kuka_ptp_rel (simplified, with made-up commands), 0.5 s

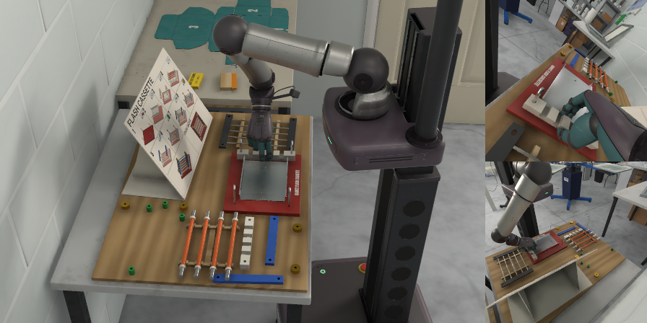R joints 19 80 -42 102 -103 -78 -9, 286 -202 44, -3 3 -100, 18 98 2, 19, tips 15 29 124, 24 63 126, 6 63 125, -10 43 56, -22 42 51. Torso joints 797. Base. Camera 482 1424 1345, -6 -77 -63, -100 9 -1

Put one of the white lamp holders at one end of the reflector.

PTP_REL {A1 0.02, A2 0.10, A3 0.06, A4 -0.06, A5 0.06, A6 0.05, A7 -0.01}
GRIP(24.7)
SET_thumb({thumb_x -1.8, thumb_y -25.6, thumb_z 8.0})
SET_index({index_x 1.6, index_y 15.3, index_z 3.5})
SET_middle({middle_x 0.4, middle_y 15.5, middle_z 5.2})
